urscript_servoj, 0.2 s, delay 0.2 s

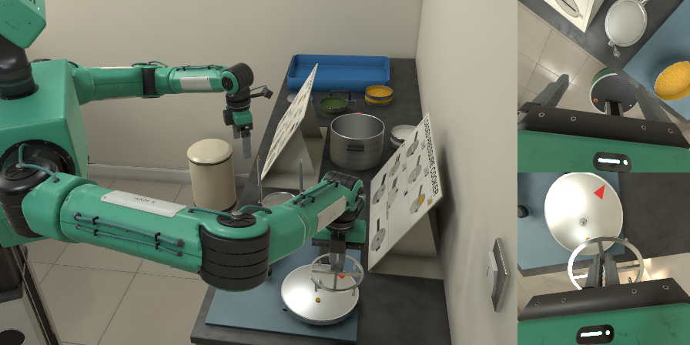R joints 94 44 -110 88 94 -72 -20, 646 -287 1026, 0 1 -100, 89 -46 -1, 5. L joints 60 44 -59 107 72 -105 55, 563 230 1074, 0 0 -100, 0 -100 0, 110. Torso joints 775. Base. Camera 270 -1102 1877, 21 81 -55, 96 -28 -5
servoj([1.6364, 0.7689, -1.9249, 1.5386, 1.6357, -1.2596, -0.3473]) # right
rq_move(243) # right
servoj([1.0557, 0.7627, -1.0249, 1.8685, 1.2608, -1.8313, 0.9633]) # left
rq_move(0) # left
set_torso([0.775])
set_base([0.000, 0.000, 0.0000])

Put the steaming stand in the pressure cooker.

servoj([1.6384, 0.7633, -1.9170, 1.5075, 1.6415, -1.2697, -0.3726]) # right
rq_move(255) # right
servoj([1.0567, 0.7629, -1.0241, 1.8692, 1.2620, -1.8319, 0.9637]) # left
set_base([0.000, 0.000, -0.0004])
